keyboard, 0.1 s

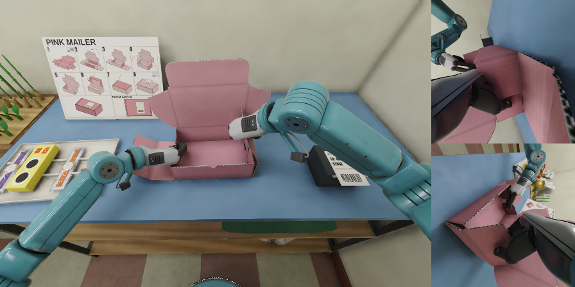R 87 374 350, 20 79 58, -98 19 9, 0, tips 14 32 123, 21 42 123, 4 47 124. L -129 459 371, 15 51 85, -99 8 13, 0, tips 17 -40 124, 22 -52 125, 6 -52 125. Base. Head 0 50. Camera 503, 0 76 64, 100 0 0

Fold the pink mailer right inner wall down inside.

R> a2
